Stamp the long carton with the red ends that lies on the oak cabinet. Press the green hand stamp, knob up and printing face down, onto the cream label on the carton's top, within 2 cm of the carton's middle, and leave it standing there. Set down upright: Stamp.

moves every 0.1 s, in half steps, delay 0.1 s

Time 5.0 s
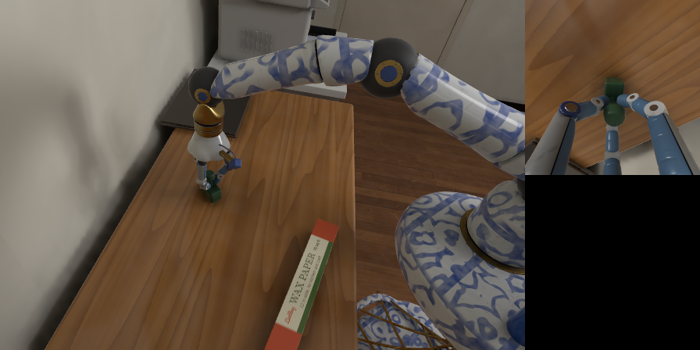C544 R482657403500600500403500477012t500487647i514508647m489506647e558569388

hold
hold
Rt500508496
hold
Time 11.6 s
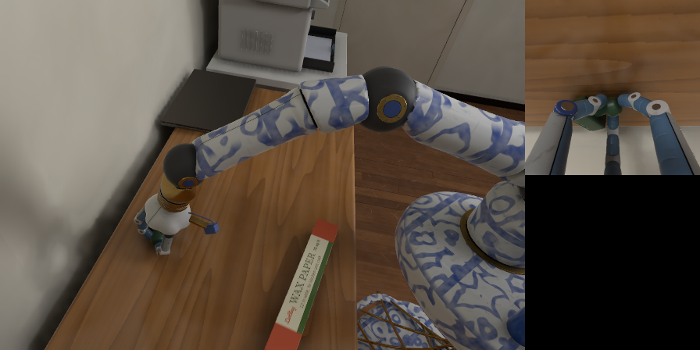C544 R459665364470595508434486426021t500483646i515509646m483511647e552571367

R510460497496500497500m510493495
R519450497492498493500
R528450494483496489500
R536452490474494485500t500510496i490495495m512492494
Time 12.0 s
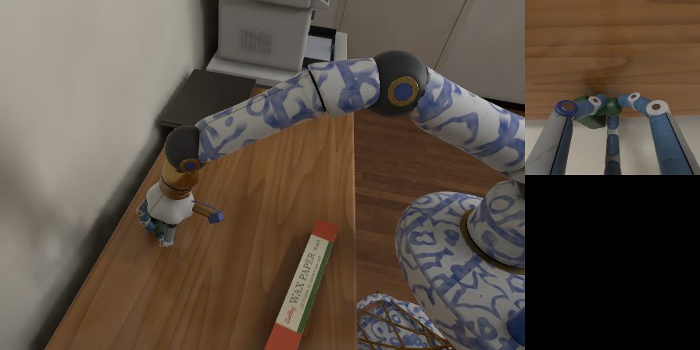C544 R462656363473596504434484426021t500483647i515509646m483511647e554566369

R540454490470492482500t500511495i488494494m514491493
R544460490470492482500m514491492
R546464489470492482500i488493494
R550468487467492481500
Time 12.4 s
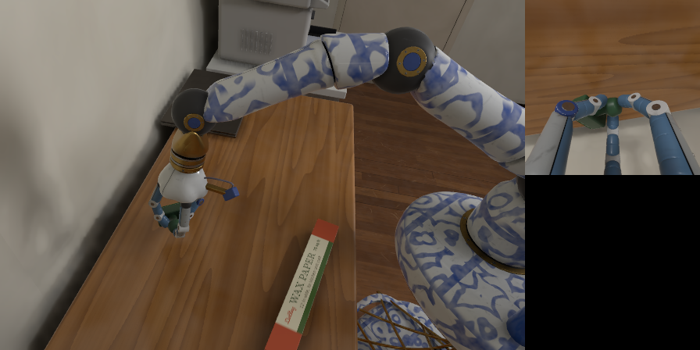C544 R472647360485597482436477427020t500483647i515509646m483511647e558561378

R550472487467492481500
R552474486469492480500
R553478485469492480500
R553480485467490481500
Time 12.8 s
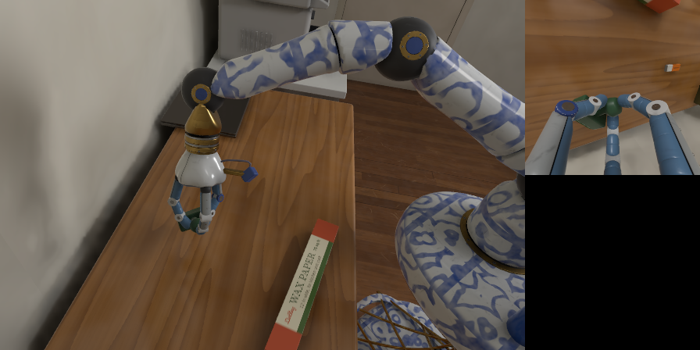C544 R483640357500592460436469430020t500483647i515509646m483511647e561560387

R553482485466490479500
R555482484466492479500
R555484484469492480500
R558488485469492480500
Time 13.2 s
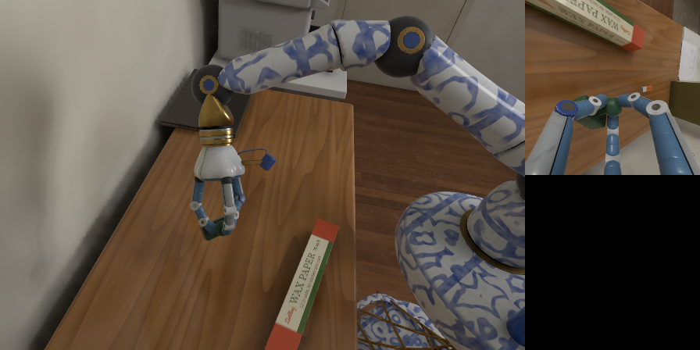C544 R496636353515578440435462434020t500483647i515509646m483511647e564563395

R558490485467492481500
R557490483467492481500
R557492483467490481500
R557494483469490480500
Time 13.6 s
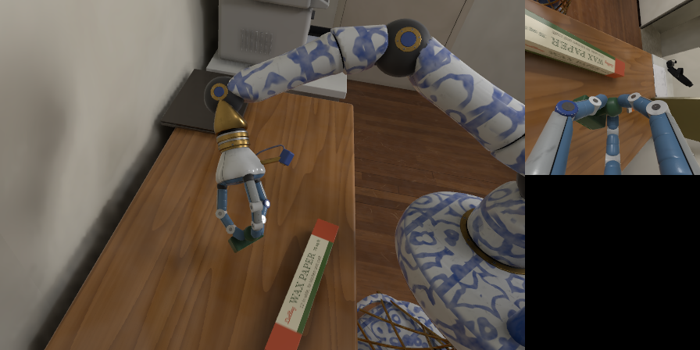C544 R510633348530557424433455440020t500483647i515509646m483511647e567568404

R560498484469492480500
R559502482467492481500
R557504483467492481500
R557508483469492480500
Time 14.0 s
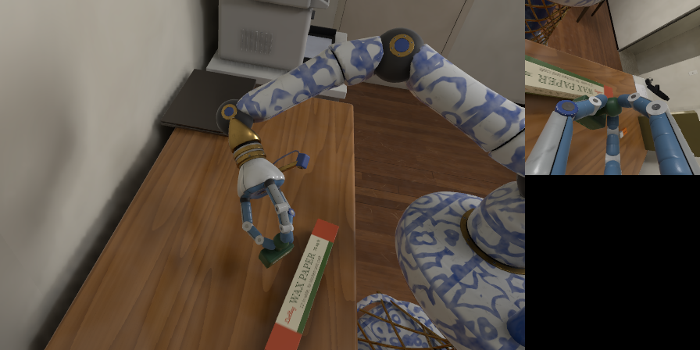C544 R523632344541533415430452447020t500483647i515509646m483511647e569575410

R555514484475492486500
R551520484484496491500
R536524487493498495500
R521526493
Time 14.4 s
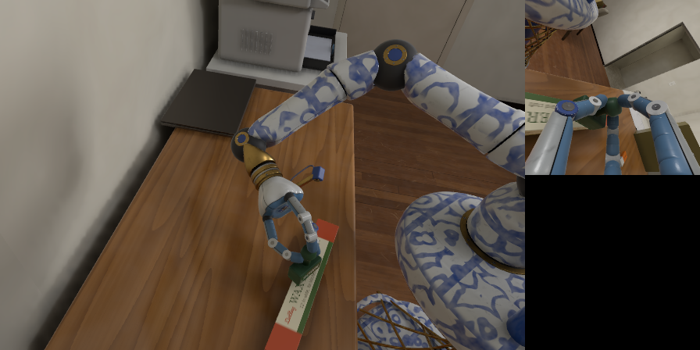C544 R533635341546518413428451452020t500483647i515509646m483511646e571580414

R510522497t500509496i490496496m512492494
Rt500508496i492497496m510493495
hold
hold
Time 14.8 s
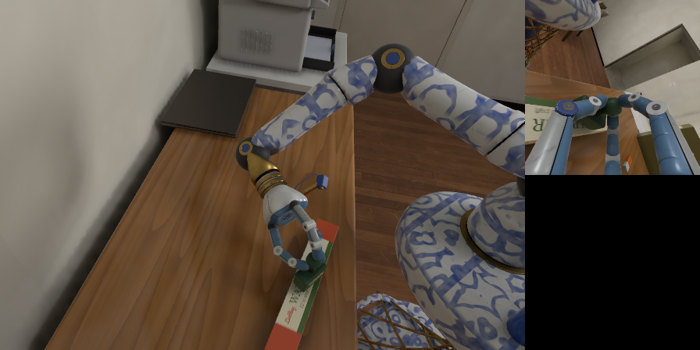C544 R535639341546518413428451451021t500483646i515509646m483511647e571582414

hold
R501500502t500511495i487493494m515490492
R501502502502500504500t500513494i486492493m517490491
R503504501503500505500
R504506503503500505500
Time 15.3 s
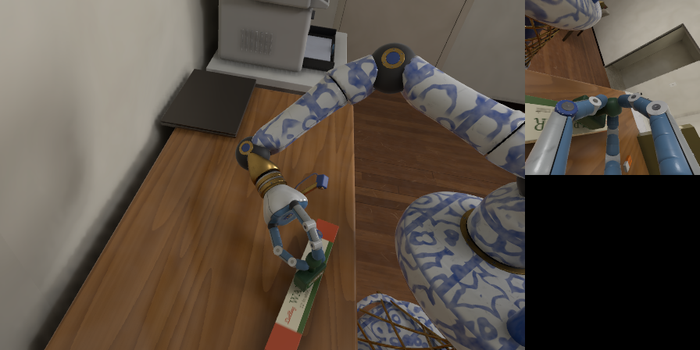C544 R535639341546519413428450451020t500483646i515509646m483511647e571582414

R502508504502500504500
R501508502
R500508500
R500508500
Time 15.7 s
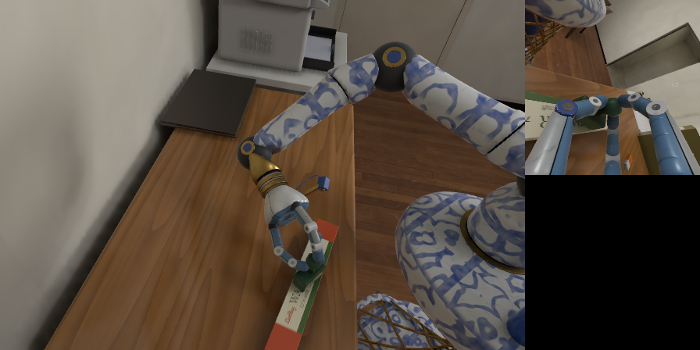C544 R536641341546521414430449450020t500483646i515509646m483511647e572582415

R500510500i484492492m518488490
R499508498501500502500t500514493i481490489m519486488
Rt500515492i478488487m521484487
Rt500516492i476487486m521484486
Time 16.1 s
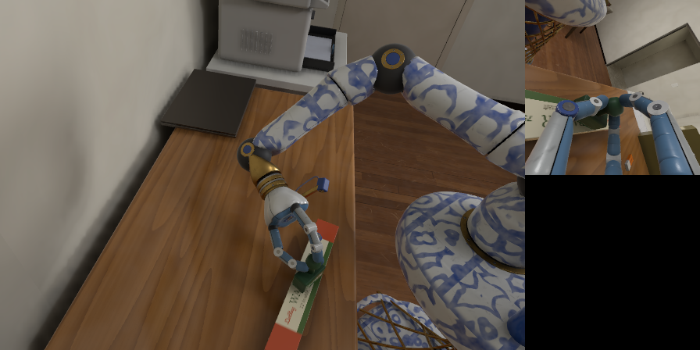C544 R536642341546521414430449450020t500485646i516510646m485512646e571582415

R500506500i477488487
R500504500t500509496i487493494m512491494
R500496500t500501500i499499500m501499500
R499494498t500499500i501500500m499500500
R499494498t500499500i501501500m499501500
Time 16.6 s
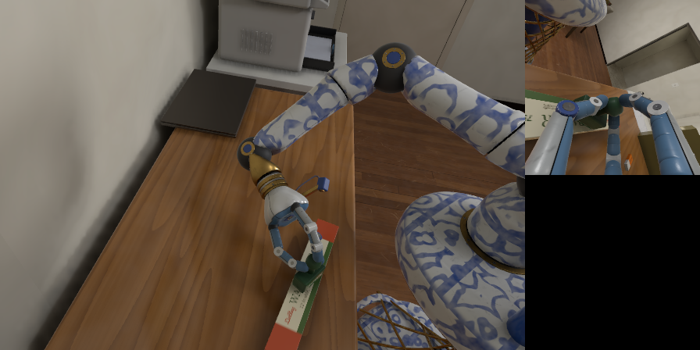C544 R536641341546521414430449450022t500484647i516510647m483512647e572582415

Rt500498499i502501499m499501499
Rt500498499m499501499
Rt500490499i507504500m493503499
Rt500488501i509505501m491504500
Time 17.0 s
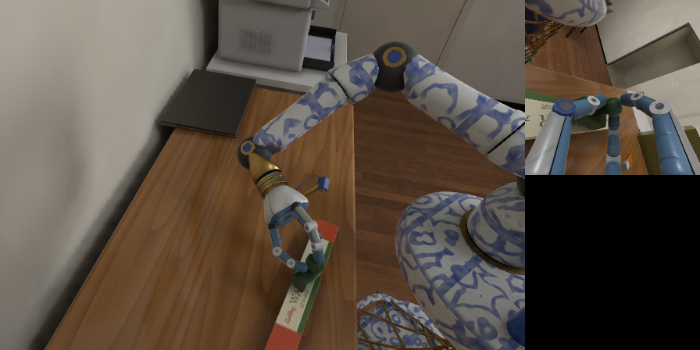C544 R536641341546521414430449450026t500481646i518511646m481513646e572581415

Rt500490501m492503500
Ri504502500m496501500
Rt500498500m499499500
hold
R500498504t500495500i504502500m496501500
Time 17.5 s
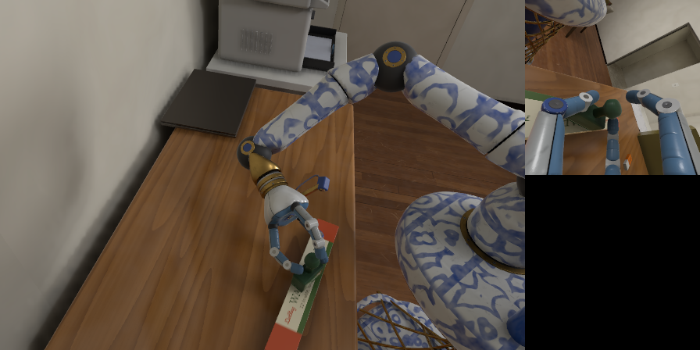C544 R536641341546521414430449450045t500470647i526516646m473516646e572581415

R494494514t500490500i509505500m491505500
R486486525t500490500i509505500
R480476538
R473464548
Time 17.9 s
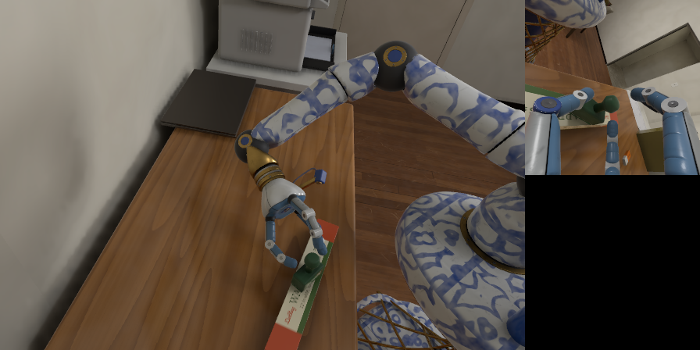C544 R534639345546521414430449450063t500460647i534520647m466520647e572581415

R472450554
R476444549
R481448537
R487462523
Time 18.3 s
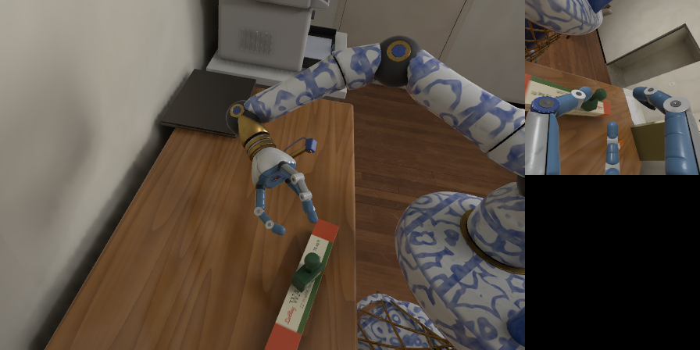C544 R528628356546522414430449450066t500459647i536521646m464521646e572579415

R496482509
hold
hold
R500500500
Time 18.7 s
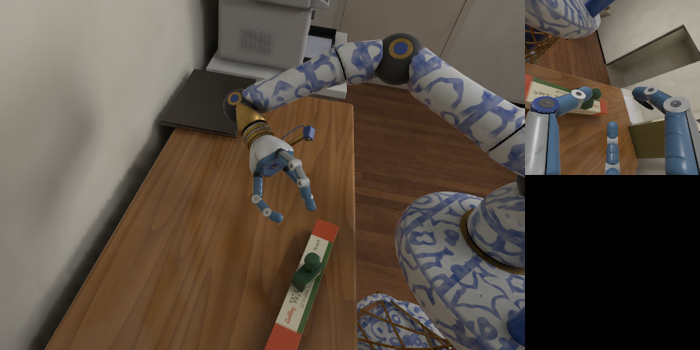C544 R527624358546521414430449450066t500459647i536521646m464521646e572577414

hold
hold
hold
hold
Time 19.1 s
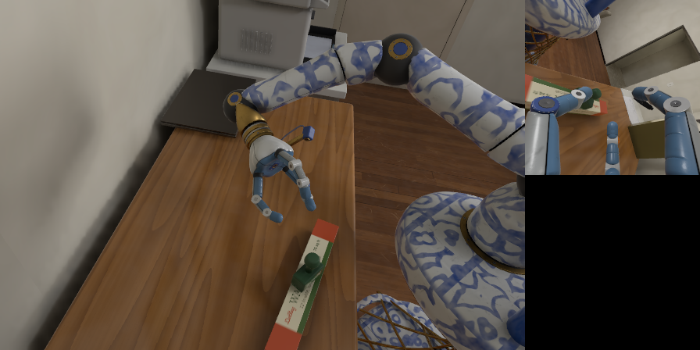C544 R527624358546521414430449450066t500459647i536521646m464521646e572577414

hold
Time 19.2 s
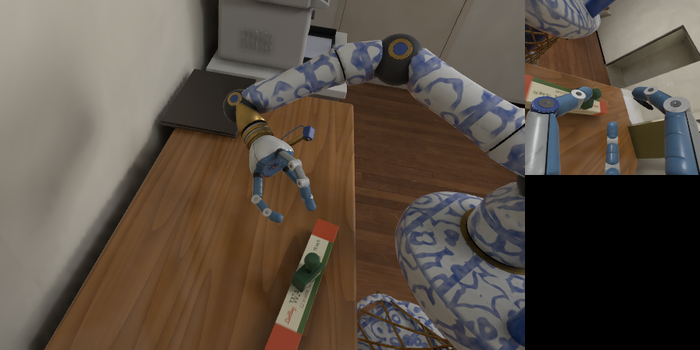C544 R527624358546521414430449450066t500459647i536521646m464521646e572577414

hold
hold
hold
hold
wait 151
done
